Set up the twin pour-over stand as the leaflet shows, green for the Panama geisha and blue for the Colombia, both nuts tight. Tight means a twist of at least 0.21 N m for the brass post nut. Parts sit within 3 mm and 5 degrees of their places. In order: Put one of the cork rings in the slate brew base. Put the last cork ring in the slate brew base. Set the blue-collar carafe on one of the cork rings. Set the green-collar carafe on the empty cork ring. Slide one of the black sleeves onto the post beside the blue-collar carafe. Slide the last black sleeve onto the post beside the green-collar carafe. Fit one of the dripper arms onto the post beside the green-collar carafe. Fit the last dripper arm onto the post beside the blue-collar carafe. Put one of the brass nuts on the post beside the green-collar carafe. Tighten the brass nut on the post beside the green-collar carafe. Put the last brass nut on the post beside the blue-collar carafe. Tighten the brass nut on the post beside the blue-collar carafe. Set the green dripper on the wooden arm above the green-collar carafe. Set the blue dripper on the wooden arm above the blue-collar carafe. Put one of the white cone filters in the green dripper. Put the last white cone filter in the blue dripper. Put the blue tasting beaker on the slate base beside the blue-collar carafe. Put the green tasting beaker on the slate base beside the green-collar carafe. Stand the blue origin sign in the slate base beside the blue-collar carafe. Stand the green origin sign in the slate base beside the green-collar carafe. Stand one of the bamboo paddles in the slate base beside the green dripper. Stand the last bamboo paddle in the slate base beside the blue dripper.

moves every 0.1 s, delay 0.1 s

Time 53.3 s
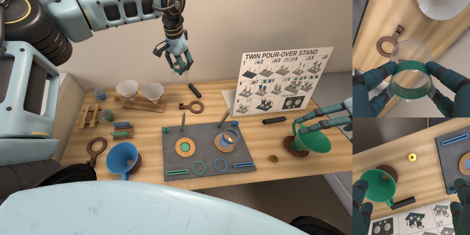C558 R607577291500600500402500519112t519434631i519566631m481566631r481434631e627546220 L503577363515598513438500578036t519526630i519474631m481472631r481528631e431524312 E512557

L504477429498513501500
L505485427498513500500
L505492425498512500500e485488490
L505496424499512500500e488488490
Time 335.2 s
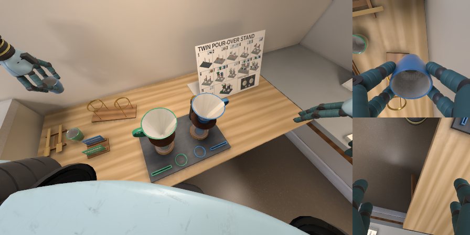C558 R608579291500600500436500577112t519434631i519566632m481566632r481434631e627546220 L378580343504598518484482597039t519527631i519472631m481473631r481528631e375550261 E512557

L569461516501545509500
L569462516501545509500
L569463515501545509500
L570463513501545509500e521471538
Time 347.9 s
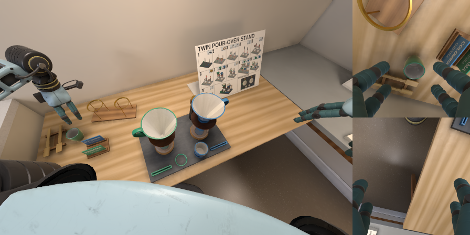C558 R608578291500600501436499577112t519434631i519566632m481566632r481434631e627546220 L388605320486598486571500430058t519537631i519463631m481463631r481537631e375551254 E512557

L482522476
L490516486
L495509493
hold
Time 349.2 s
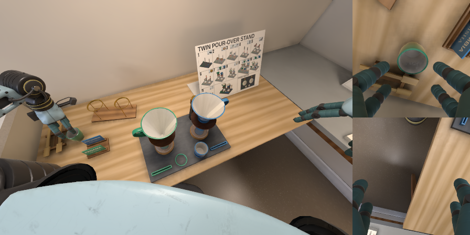C558 R608578291500600501436500577112t519434631i519566632m481566632r481434631e627546220 L381615310486598486571500430058t519537631i519463631m481463631r481537631e375552243 E512557

hold
L501505499
L501511499
L502520498500499500500
L502526498
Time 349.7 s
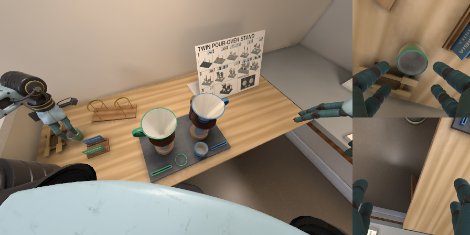C558 R608578291500600501436500577112t519434631i519566632m481566632r481434631e627546220 L381616310486598486571500430058t519537631i519463631m481463631r481537631e375552244 E512557

L502527499e500503505
L501525499
L501518499
L500513499
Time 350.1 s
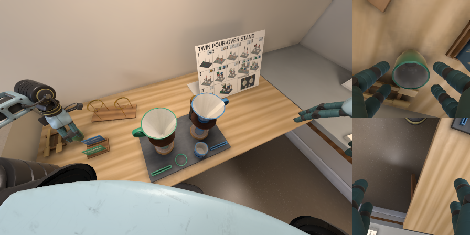C558 R608578291500600501436500577112t519434631i519566632m481566632r481434631e627546220 L382624310486598485572500431058t519537631i519463631m481463631r481537631e374552245 E512557

hold
hold
hold
hold
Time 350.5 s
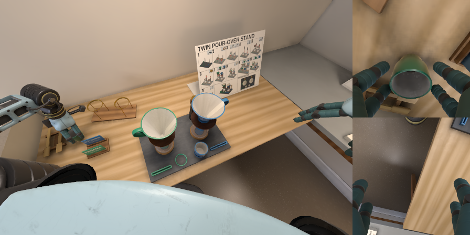C558 R608578291500600501436500577112t519434631i519566632m481566632r481434631e627546220 L382627310486598486572500430058t519537631i519463631m481463631r481537631e374552246 E512557

Lt500494500i500506500m500506500r500494500
Lt500488500i500512500m500512500r500488500
Lt500488500i500512500m500512500r500488500
Lt500499500i500502500m500502500r500498500
Lt500498500i500505499m500506499r500494499
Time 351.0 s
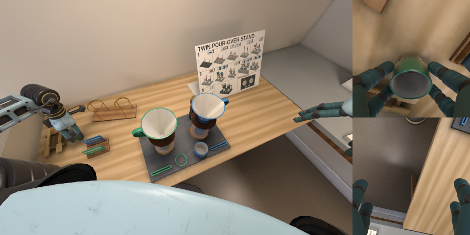C558 R608578291500600501436500577112t519434631i519566632m481566632r481434631e627546220 L382627310486598486572500430042t519529631i519471631m481470631r481530631e374552246 E512557

Lt500495499i500510498m500511498r500489498
Lt500492498i500513497m500514497r500486497
hold
hold
L500494499
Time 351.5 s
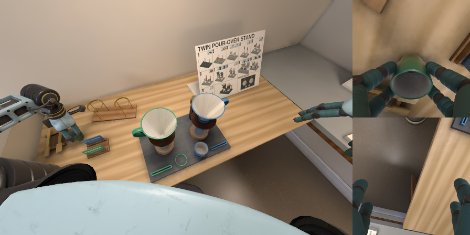C558 R608578291500600501436500577112t519434631i519566632m481566632r481434631e627546220 L382627310486598486572500430037t519526630i519473631m481472631r481529631e374552246 E512557

L501488500
L506476504
L513465509
L523456518500501500500
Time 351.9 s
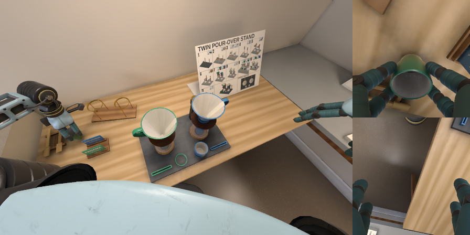C558 R608578291500600501436500577112t519434631i519566632m481566632r481434631e627546220 L383623311486598486572500430037t519526630i519473631m481472631r481529631e375552246 E512557

L533451526500502500500
L542450531500505500500
L548450533500508499500
L553452531500511499500
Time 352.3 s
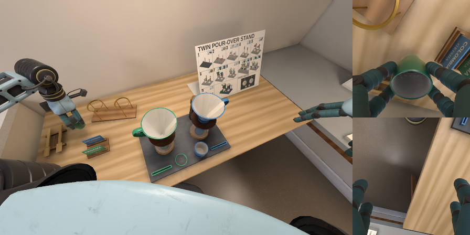C558 R608578291500600501436500577112t519434631i519566632m481566632r481434631e627546220 L392609319486598487570500428037t519526630i519473631m481472631r481529631e374551253 E512557

L556453529500513498500
L558455527500514499500
L560456525500515499500
L561456524501516499500e523480552
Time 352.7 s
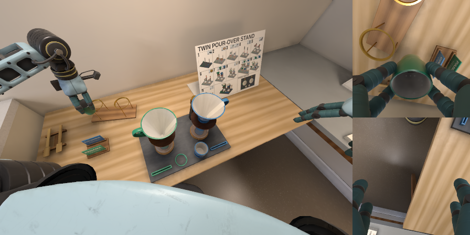C558 R608578291500600501436500577112t519434631i519566632m481566632r481434631e627546220 L412593330485598489558500418037t519526630i519473631m481472631r481529631e378547272 E512557

L562457523501516498500
L562457522501516498500
L563458520500515499500
L564459515500515499500
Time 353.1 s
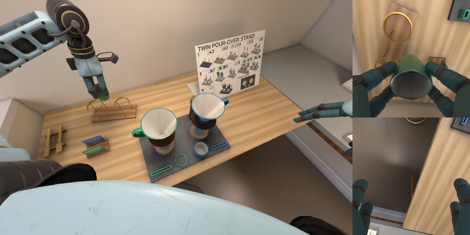C558 R608578291500600501436500577112t519434631i519566632m481566632r481434631e627546219 L431579337484598492543500410037t519526630i519473631m481472631r481529631e387540288 E512557

L566461508501516499500e540468537
L567465497501516499500e539462528
L567468485501516499500e537458519
L565474471501515499500e535460513
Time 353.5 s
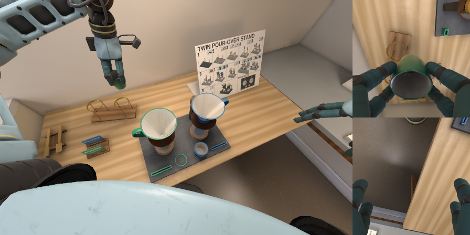C558 R608579290500600500436500577112t519434631i519566632m481566632r481434631e627546219 L449569339484599495529500404037t519526630i519473631m481472631r481528631e396532296 E512557

L562480461501515500500e532467510
L558485452500515500500e530474509
L555489447500515500500e531478509
L554491444500516499500e533481509
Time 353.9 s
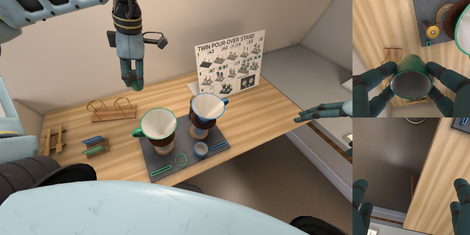C558 R608579290500600501436500577112t519434631i519566632m481566632r481434631e627546219 L469563328482598499513501401037t519526630i519473631m481472631r481528631e407521301 E512557

L553492442499516499500e537480508
L553493441499516499500e542480507
L553493441499515500500e548479506
L553495441499515500500e553480504
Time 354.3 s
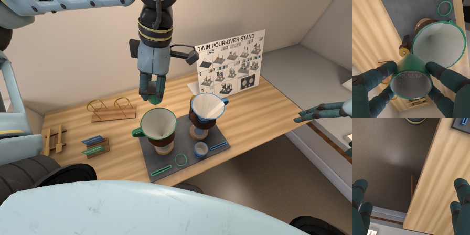C558 R608579290500600500436500577112t519434631i519566632m481566632r481434631e627546219 L486560311482598502496501400037t519526630i519473631m481472631r481528631e418514303 E512557

L552497441499515500500e556481501
L551504442499515500500
L547513444499515500500
L541528450499515500500
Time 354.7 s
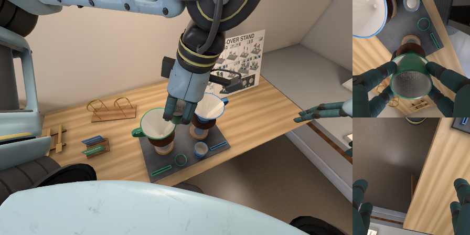C558 R608579291500600500436500577112t519434631i519566632m481566632r481434631e627546220 L502560293481598505480501402037t519526630i519473631m481472631r481528631e435508304 E512557

L532542457499514500500
L521557468499512500500
L511567478499509500500
L501574487500506499500
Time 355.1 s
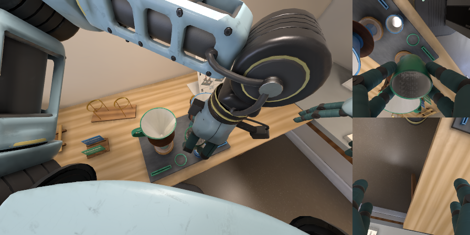C558 R607579291500600501436499577112t519434631i519566632m481566632r481434631e626546220 L513573281480598507466500406037t519526630i519473631m481472631r481528631e451509305 E512557

L494576493
L488576499
L482573504
L479567508
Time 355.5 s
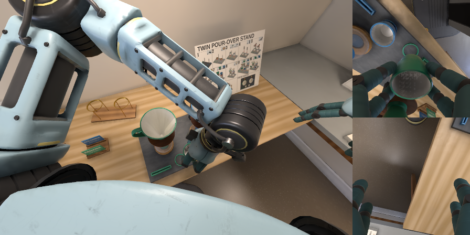C558 R607579291500600501436499577112t519434631i519566632m481566632r481434631e626546220 L512596279481598508462500407037t519526630i519473631m481472631r481528631e458517308 E512557

L478558510
L482546508
L487535506
L492524503
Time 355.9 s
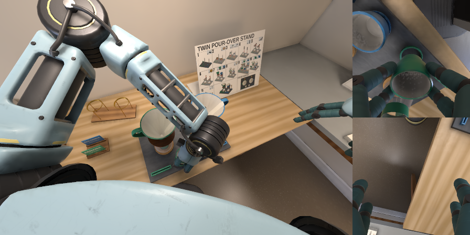C558 R607579291500600501436499577112t519434631i519566632m481566632r481434631e627546219 L506614282481598508462500407037t519526630i519473631m481472631r481528631e458525312 E512557

L496516501
hold
hold
Lt500495500
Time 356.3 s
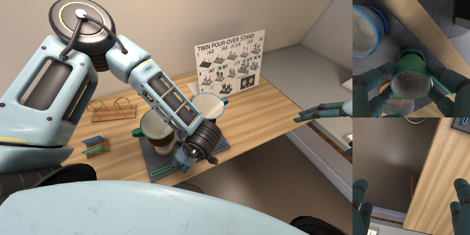C558 R607579291500600501436499577112t519434631i519566632m481566632r481434631e627546220 L505619282481598508462500407037t519526630i519473631m481472631r481528631e458528313 E512557

hold
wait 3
L498500499
hold
hold
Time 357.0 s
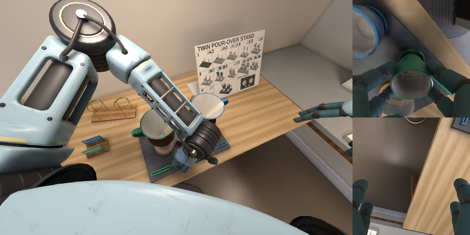C558 R607579291500600501436499577112t519434631i519566632m481566632r481434631e627546220 L505620282482598508462500407037t519526631i519473631m481472631r481529631e458528313 E512557

hold
L499499500
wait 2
L498501500499500500500
L498502500
L498504500499500499500
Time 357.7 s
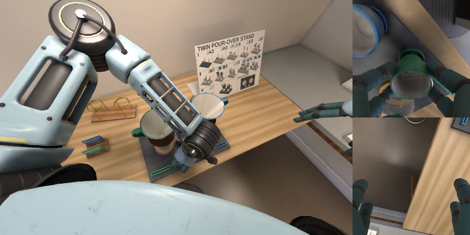C558 R607579291500600501436499577112t519434631i519566632m481566632r481434631e627546220 L505620283482598508462500407037t519526631i519473631m481472631r481529631e458528313 E512557

L499505500e501500500
L499507499
L499507499
L499506499
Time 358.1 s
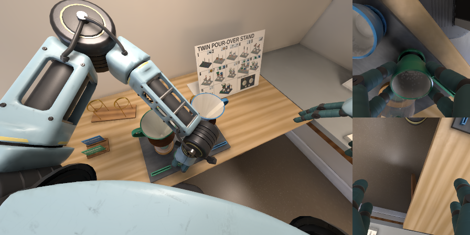C558 R607579291500600501436499577112t519434631i519566632m481566632r481434631e627546219 L504621283482598507462500407037t519526631i519473631m481472631r481529631e458529313 E512557

L499504499
hold
hold
hold
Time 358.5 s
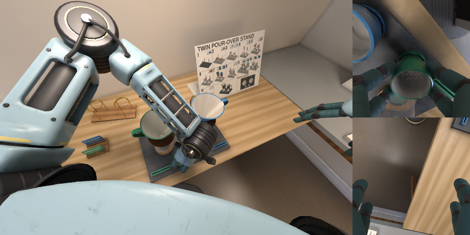C558 R607579291500600501436499577112t519434631i519566632m481566632r481434631e627546220 L504623283482598507462500407037t519526631i519473631m481472631r481529631e458529313 E512557

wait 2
L499501500t500497499i500505499m500506499r500493499
Lt500501500i500499500m500499500r500500501
Lt500502500i500498500m500498500r500502500
Lt500504500i500496500m500496500r500504500
Lt500510500i500491500m500491500r500509499
Lt500510500i500489500m500491500r500509499
Lt500507500i500493500m500494500r500505499
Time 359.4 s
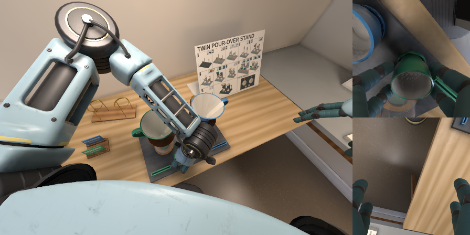C558 R607579291500600501436499577112t519434631i519566632m481566632r481434631e627546220 L504623283482598507462500407054t519535631i519466631m481465631r481536631e458530313 E512557

Lt500502500i500497500m500498500r500501500
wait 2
L499498499
L499495499
L498487499
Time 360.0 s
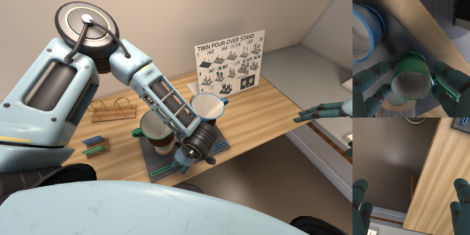C558 R607579291500600501436499577112t519434631i519566632m481566632r481434631e627546220 L504623283482598507462500407059t519537631i519463631m481463631r481537631e458530313 E512557

L498476499
L499469499
L499468499
L499475499
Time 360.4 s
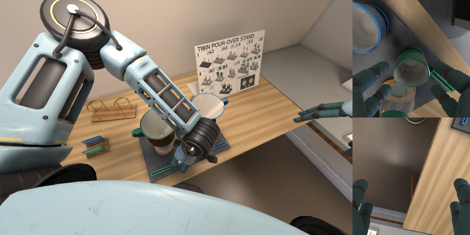C558 R607579291500600501436499577112t519434631i519566632m481566632r481434631e627546220 L504616283483598507462500407059t519537631i519463631m481463631r481537631e456527313 E512557

hold
hold
hold
hold
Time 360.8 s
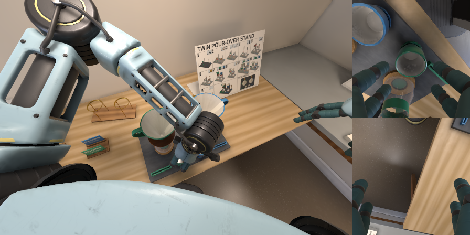C558 R607579291500600501436499577112t519434631i519566632m481566632r481434631e627546220 L504612283482598507462500407059t519537631i519463631m481463631r481537631e454524312 E512557

hold
L502495499t499488500i500512500m500512500r500488500
L505489499
L512476498t500488500i500512500m500512500r500488500
L518464497500499500500t500489500i500512500m500512500r500488500
L524450497500496499500t500497499i500503499m500504499r500496499
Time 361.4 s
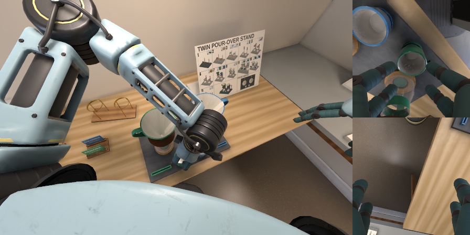C558 R607579291500600501436499577112t519434631i519566632m481566632r481434631e627546219 L506609283482598507462500407038t518526631i519473631m481473631r481527631e454523312 E512557

L526440498500493498500t500494498i500509498m500509497r500491497e504478488
L518434502501489497500t500499500i500501500m500501500r500499500
L506432507501487496500t500496500i500505499m500506499r500494499
L485438514501486496500t500498501i500502501m500501501r500499501
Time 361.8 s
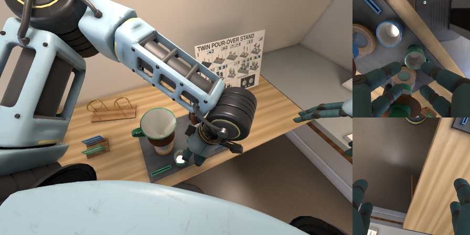C558 R607579291500600501436499577112t519434631i519566632m481566632r481434631e626546220 L513592283483598506468501405023t518520630i519480630m481481630r481519630e455517309 E512557

L466447521501485496500t500499500i500503500m500503500r500497500
L449459526500485496500t500500501i500501501m500500501r500500501e431492495
L437469529500485496500t500498499i500503499m500503499r500497499e421500492
L431477530500485497500t500501501i500499501m500499501r500501501e417507487
